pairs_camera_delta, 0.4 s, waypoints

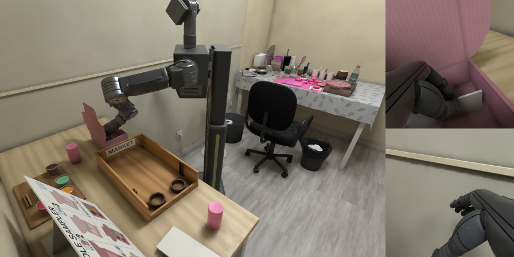R -240 -378 1580, -56 82 9, -76 -56 33, 81, tips 13 -10 103, 18 89 104, 3 90 105, -10 90 102, -24 88 86. L -492 32 1188, -44 63 64, 62 -30 72, 0, tips 13 -29 104, 20 -40 105, 5 -42 105, -8 -35 50, -18 -34 45. Base. Camera 682, 1 -86 -51

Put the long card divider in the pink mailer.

R: position x=+0 y=+0 z=+0 rotation rx=+0.1 ry=+0.0 rz=+0.0 thumb thumb_x=+0 thumb_y=+0 thumb_z=+0 index index_x=+0 index_y=+0 index_z=+0 middle middle_x=+0 middle_y=+0 middle_z=+0 ring ring_x=+0 ring_y=+0 ring_z=+0 little little_x=+0 little_y=+0 little_z=+0 | L: position x=-2 y=+2 z=-1 rotation rx=+1.7 ry=-0.5 rz=-2.0 grip=+1 thumb thumb_x=+0 thumb_y=-7 thumb_z=-2 index index_x=+0 index_y=+1 index_z=-1 middle middle_x=+0 middle_y=+2 middle_z=-1 ring ring_x=+0 ring_y=+0 ring_z=+0 little little_x=+0 little_y=+1 little_z=+1 | base forward=+0 left=+0 turn_left=+0.0
